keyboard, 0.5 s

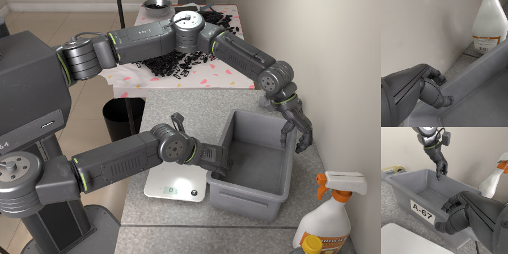R 63 632 571, 12 88 46, 99 -6 -15, 23, tips 13 21 105, 18 57 105, 3 57 105, -10 57 102, -23 60 92. L 275 634 622, -15 98 -16, -92 -9 37, 26, tips 13 -20 105, 18 -58 105, 3 -59 105, -10 -58 102, -23 -59 92. Camera 737, -1 67 74, 100 1 0

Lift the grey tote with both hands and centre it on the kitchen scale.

R> f2 x18 thumb 0 7 0 index 0 -8 0 middle 0 -8 0 ring 0 -10 0 little 0 -8 0 L> f2 x17 thumb 0 -8 0 index 0 8 0 middle 0 6 0 ring 0 8 0 little 0 8 0
